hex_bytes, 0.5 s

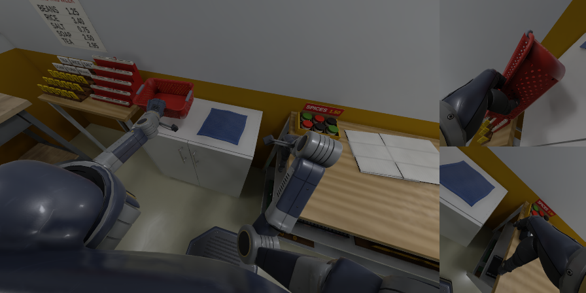R 238 477 299, 0 100 0, 29 0 96, 96, tips 15 -12 123, 21 106 124, 4 106 125, -13 107 122, -28 104 102. L -308 521 611, -28 74 61, -20 58 -79, 0, tips 16 -35 124, 25 -46 124, 4 -51 124, -14 -52 123, -28 -60 109. Base. Head 17 54. Camera 655, 0 81 58, 100 0 0

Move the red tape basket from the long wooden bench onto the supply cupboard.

80080080080080080000080080080080080080080080080080080080080080080094EA3CAD4800800800FFF8008008007F38127FD800800800800800800800800800800800800800800
